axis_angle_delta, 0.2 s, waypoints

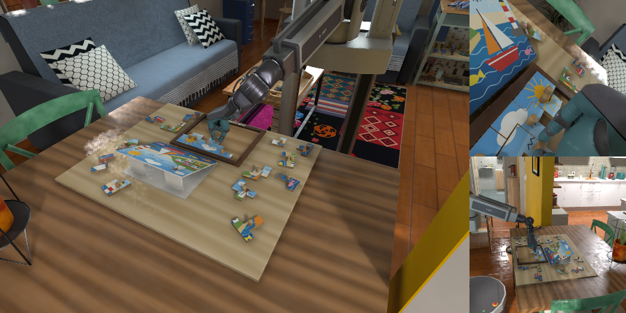R 535 -270 45, 2 -3 -100, -6 -100 3, 0, tips 16 39 122, 19 62 123, 6 37 87, -9 31 78, -19 32 70. Base. Camera 1240 93 596, -72 -31 -63, -39 92 0

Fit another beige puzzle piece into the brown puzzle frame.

position: 0.0 0.0 0.1; thumb: 0.0 -0.1 0.0; index: 0.0 0.2 0.0; middle: 0.0 0.0 0.0; ring: 0.0 0.0 0.0; little: 0.0 0.0 0.0
base: 0.1 0.0 0.0
